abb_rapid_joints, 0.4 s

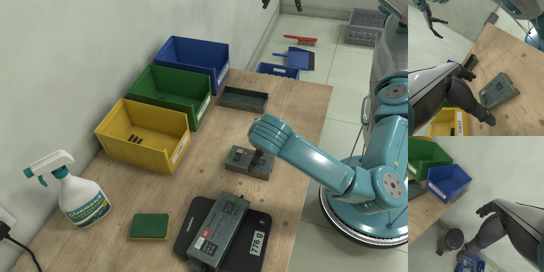R joints 146 19 -82 92 -88 98 -107, 521 -44 1121, 0 0 -100, 100 0 0, 96, tips 15 -12 123, 21 106 124, 4 106 125. L joints 84 88 -33 86 122 -100 -75, 454 486 1005, 29 4 -96, -18 98 -1, 96, tips 15 12 123, 21 -104 125, 4 -106 126. Torso joints 136. Camera 303 1004 1697, 33 -57 -76, -92 -39 -10
T_ROB_R: MoveAbsJ [145.9,19.4,-82.0,92.2,-88.4,98.4,-107.1], vmax, fine, tool0;
T_ROB_R: g_MoveTo 96.0;
T_ROB_R: Set_thumb [15.0,-12.0,123.1];
T_ROB_R: Set_index [21.2,105.6,124.3];
T_ROB_R: Set_middle [4.0,106.3,125.3];
T_ROB_L: MoveAbsJ [84.0,87.6,-32.7,85.9,122.0,-99.5,-75.0], vmax, fine, tool0;
T_ROB_L: g_MoveTo 96.0;
T_ROB_L: Set_thumb [15.2,11.8,123.2];
T_ROB_L: Set_index [20.8,-104.0,124.8];
T_ROB_L: Set_middle [4.0,-105.8,125.8];
Set_torso [136.2];

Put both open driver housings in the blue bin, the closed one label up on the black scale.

T_ROB_L: MoveAbsJ [81.7,86.7,-33.7,87.1,124.9,-100.5,-82.5], vmax, fine, tool0;
T_ROB_L: Set_thumb [15.2,12.4,122.8];
T_ROB_L: Set_index [20.8,-106.1,124.6];
T_ROB_L: Set_middle [4.5,-105.3,125.7];
